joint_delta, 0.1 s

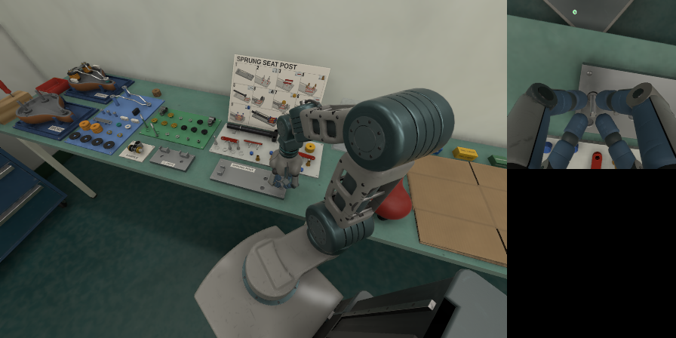R joints 104 -85 -4 138 0 46 -16, 255 -242 840, 0 0 -100, 100 -5 0, 21, tips 0 -20 158, 20 0 157, 0 20 157, -19 0 157. Torso joints 501. Camera -3 115 1465, 47 -39 -79, -64 -77 0

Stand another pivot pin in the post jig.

R474509478456500566561499t500499500i500500500m500499500r499500500
